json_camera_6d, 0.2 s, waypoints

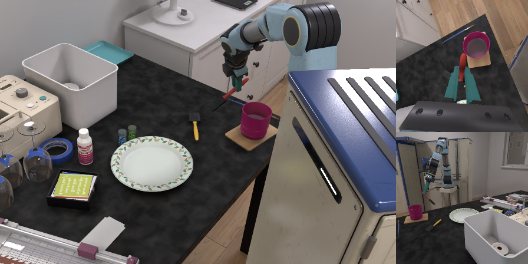R 127 -152 1522, 8 45 89, 45 78 -43, 13. Camera 1032, 8 -78 -62
{"arm": {"position": [0.127, -0.152, 1.522], "rotation": [0.887, -0.441, 0.137, 0.454, 0.779, -0.433], "gripper": 0.013}}

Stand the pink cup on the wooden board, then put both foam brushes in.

{"arm": {"position": [0.204, -0.176, 1.550], "rotation": [0.801, -0.587, 0.118, 0.531, 0.606, -0.592], "gripper": 0.000}}
